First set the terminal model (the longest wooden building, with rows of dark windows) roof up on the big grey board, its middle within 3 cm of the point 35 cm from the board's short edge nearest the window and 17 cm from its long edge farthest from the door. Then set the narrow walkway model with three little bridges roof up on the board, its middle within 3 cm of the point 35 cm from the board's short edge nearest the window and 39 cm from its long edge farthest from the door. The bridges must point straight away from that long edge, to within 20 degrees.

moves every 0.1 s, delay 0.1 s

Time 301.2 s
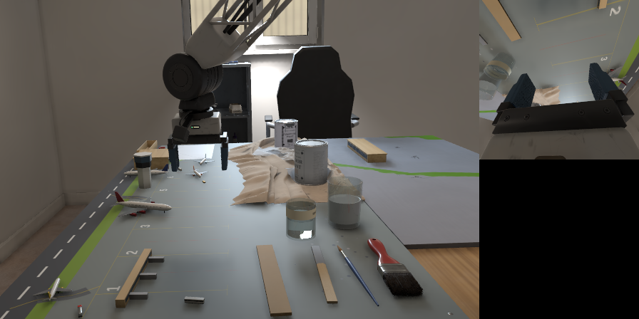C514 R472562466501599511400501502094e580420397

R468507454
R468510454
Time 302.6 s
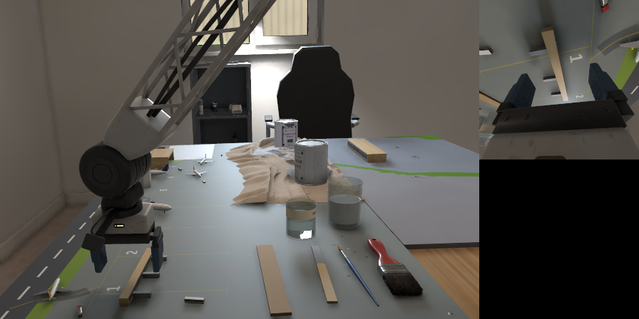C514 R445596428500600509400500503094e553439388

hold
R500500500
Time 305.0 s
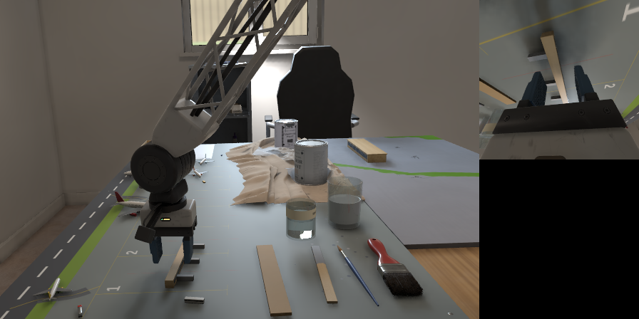C514 R463600442501600509400500507050e561436396

R500512501
R500507500
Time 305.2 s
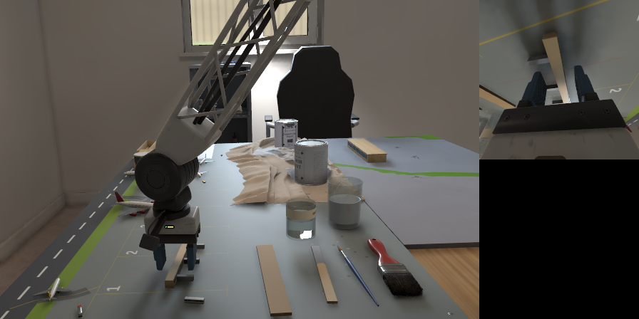C514 R464605442501600509400500507050e559438397

hold
hold
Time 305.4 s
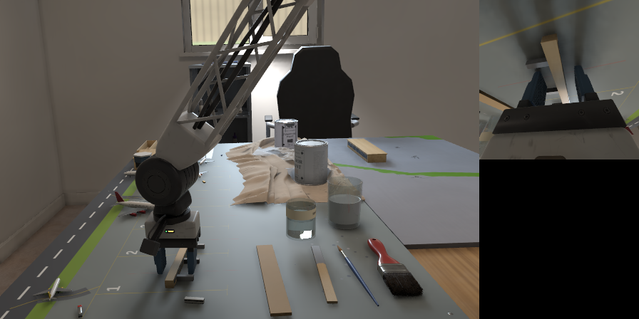C514 R464606442501600509400500507050e559438397

hold
R500500500500500500460
R500500500500500500460
R500500500500500500460
hold
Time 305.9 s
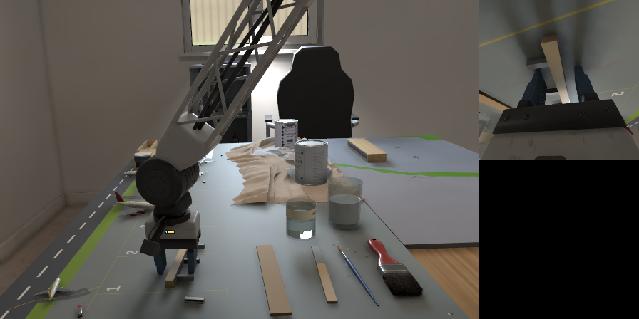C514 R464606442501600509400500507050e559438397

R500500500500500500460
R500500500500500500469
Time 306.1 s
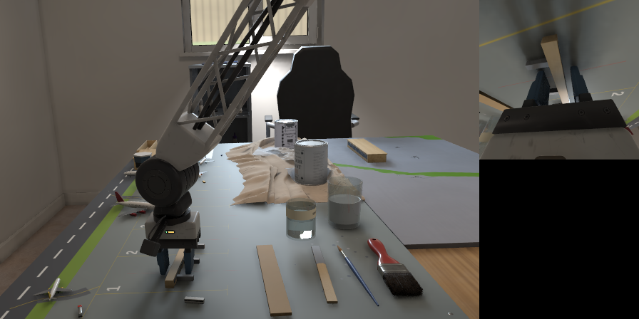C514 R464606442501600509400500507024e559438397

hold
hold
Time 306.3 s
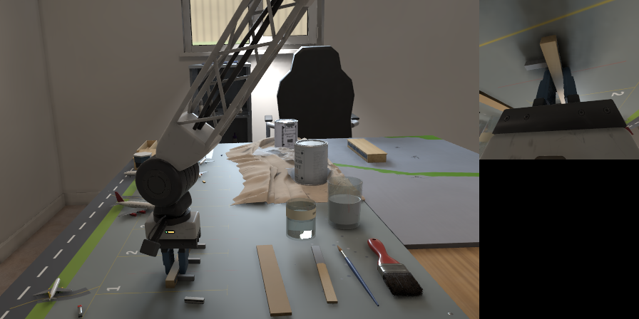C514 R464606442501600509400500507016e559438397

R500496500
R500489500
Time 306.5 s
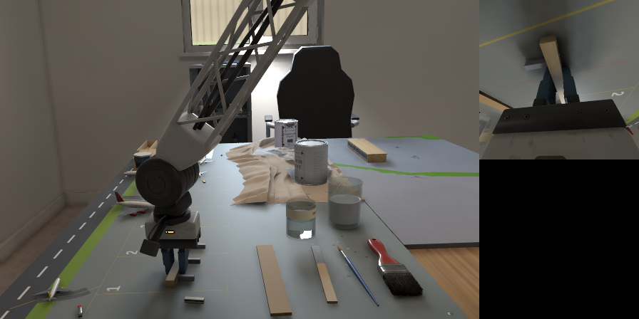C514 R464605442501600509400500507016e559438397

R499477501
R499464501
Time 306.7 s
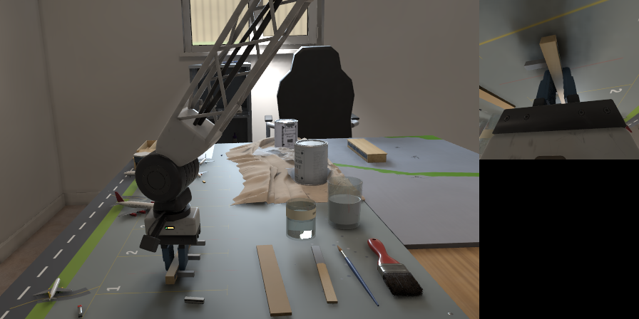C514 R464603442501600509400500507016e560437397

R500453500
R500448500
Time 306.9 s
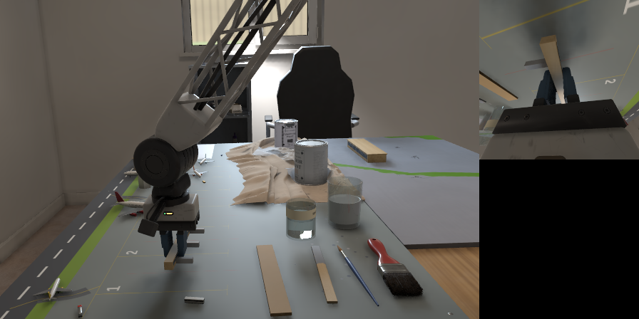C514 R464594442500600509400500507016e563434395

R500455500
R500466500
